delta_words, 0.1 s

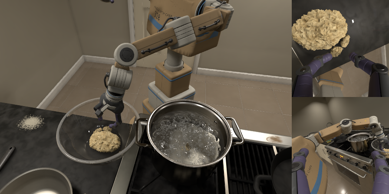R -101 255 985, 59 7 -80, -78 32 -54, 126, tips 0 -74 146, 0 74 147. L -162 587 490, -33 94 3, -84 -31 44, 33, tips 0 25 146, 0 -25 147. Camera 680, -1 68 73, 100 1 0

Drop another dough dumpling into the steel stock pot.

R right 0 tipaway 0 L left 1 down 20 tipaway 1 open 1t500500500i500500500
